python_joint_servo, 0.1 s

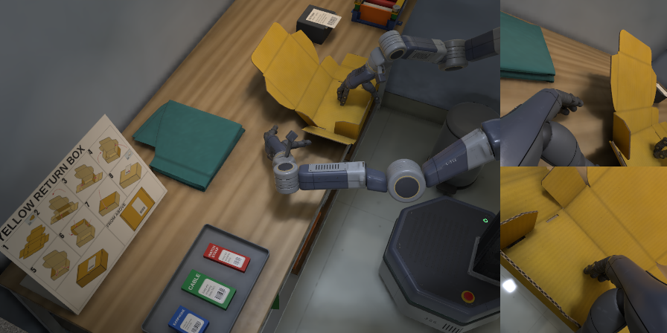R joints 9 47 -50 84 25 -95 32, 510 -23 832, -25 -6 -97, 95 20 -25, 96, tips 15 -10 122, 21 104 125, 4 106 125, -13 106 122, -28 105 102. L joints 32 62 -35 20 99 -79 -16, 645 243 865, -19 -89 -40, -98 16 12, 96, tips 15 12 123, 21 -106 124, 4 -106 125, -12 -107 121, -28 -104 102. Torso joints 520. Base. Camera 312 1185 2008, 27 -54 -79, -90 -44 -1
right.servo_j([0.154, 0.825, -0.880, 1.463, 0.442, -1.653, 0.564])
right.gripper.move(0.096)
right.move_thumb(0.015, -0.010, 0.122)
right.move_index(0.021, 0.104, 0.125)
right.move_middle(0.004, 0.106, 0.125)
right.move_ring(-0.013, 0.106, 0.122)
right.move_little(-0.028, 0.105, 0.102)
left.servo_j([0.558, 1.089, -0.613, 0.349, 1.733, -1.371, -0.279])
left.gripper.move(0.096)
left.move_thumb(0.015, 0.012, 0.123)
left.move_index(0.021, -0.106, 0.124)
left.move_middle(0.004, -0.106, 0.125)
left.move_ring(-0.012, -0.107, 0.121)
left.move_little(-0.028, -0.104, 0.102)
torso.move(0.520)
base.move(0.000, 0.000, 0.000)

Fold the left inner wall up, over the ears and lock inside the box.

right.servo_j([0.140, 0.824, -0.873, 1.376, 0.491, -1.654, 0.532])
right.move_thumb(0.013, -0.007, 0.123)
right.move_index(0.020, 0.105, 0.124)
right.move_middle(0.006, 0.113, 0.127)
left.servo_j([0.510, 1.106, -0.658, 0.304, 1.789, -1.330, -0.291])
torso.move(0.519)
